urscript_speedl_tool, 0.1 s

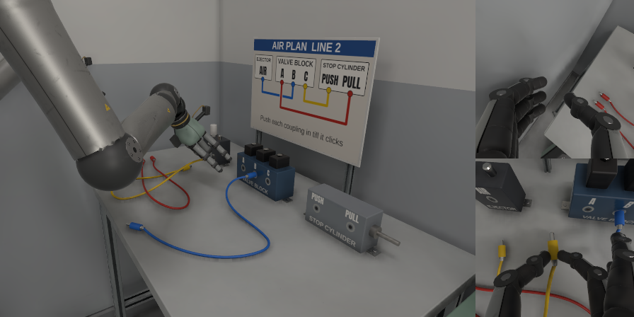R -96 336 943, 39 82 42, 72 1 -69, 8, tips 0 -15 144, 23 84 143, 0 11 146, -23 85 142. L -508 219 1184, 25 77 59, 92 1 -39, 24, tips 0 22 145, 23 -20 147, 0 -20 147, -23 -20 147. Base. Camera 431, 1 34 94, 100 -2 0

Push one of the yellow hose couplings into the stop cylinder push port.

speedl(in_tool([-0.032, 0.230, -0.036, -0.14, 0.00, 0.10]), a=5) # right
rq_move(255) # right
set_thumb([0.000, -0.038, 0.029]) # right
set_index([0.000, 0.000, 0.000]) # right
set_middle([0.000, 0.046, 0.049]) # right
set_ring([0.000, -0.021, 0.006]) # right
speedl(in_tool([0.001, 0.003, 0.000, 0.00, 0.00, 0.00]), a=5) # left
rq_move(205) # left
set_thumb([0.000, 0.000, 0.000]) # left
set_index([0.000, 0.000, 0.000]) # left
set_middle([0.000, 0.000, 0.000]) # left
set_ring([0.000, 0.000, 0.000]) # left
set_base([0.000, 0.000, 0.00])
